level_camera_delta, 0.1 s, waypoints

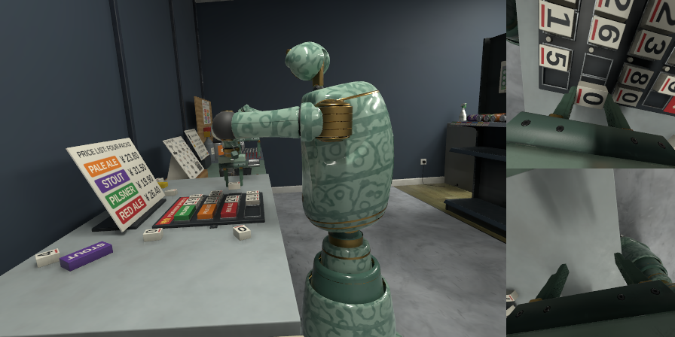R -31 189 1443, 0 100 0, 100 0 -1, 85. L -98 271 1171, 1 100 1, -100 1 1, 49. Base. Camera 1188, -1 18 98, 100 7 0

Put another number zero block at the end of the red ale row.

R501500500500499500500 L499500498500502500486 B500500499
